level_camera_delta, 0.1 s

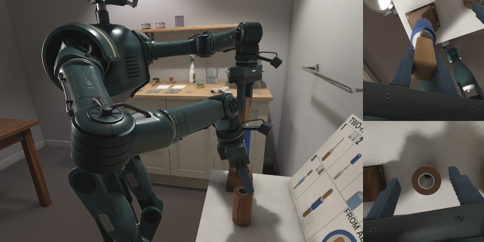R 160 349 508, 33 94 -4, -15 1 -99, 72. L 191 195 681, -1 100 0, -73 0 -68, 27. Base. Camera 1291, -1 34 94, 100 4 0

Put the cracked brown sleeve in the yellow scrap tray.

R500500500 L499501500500511500492 B500500500
